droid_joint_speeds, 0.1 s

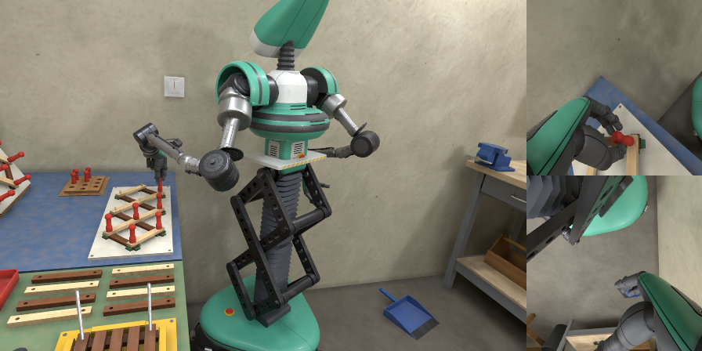R joints -55 10 0 132 0 -109 0, -55 -261 -18, -94 -18 -28, 29 -4 -95, 96, tips 15 -12 123, 21 106 124, 4 106 125, -13 107 122, -28 104 102. L joints -37 31 38 127 74 -77 -52, 277 362 85, 1 1 -100, -71 71 0, 20, tips 15 -29 124, 24 -63 126, 6 -64 125, -10 -43 56, -22 -42 51. Torso joints 317. Base. Camera -808 957 557, 64 -69 -34, -71 -70 9

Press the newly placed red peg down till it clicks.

[0.00, 0.00, 0.00, 0.00, 0.00, 0.00, 0.00, 0.00, 0.000, 0.000, 0.000, 0.000, 0.000, 0.000, 0.000, 0.000, 0.000, 0.000, 0.000, 0.000, 0.000, 0.000, 0.000, 0.00, 0.00, 0.00, 0.00, 0.00, 0.00, 0.00, 0.78, 0.000, 0.000, 0.000, 0.000, 0.000, 0.000, 0.000, 0.000, 0.000, 0.000, 0.011, 0.031, -0.005, 0.003, 0.017, 0.000, 0.000, 0.000, 0.00]
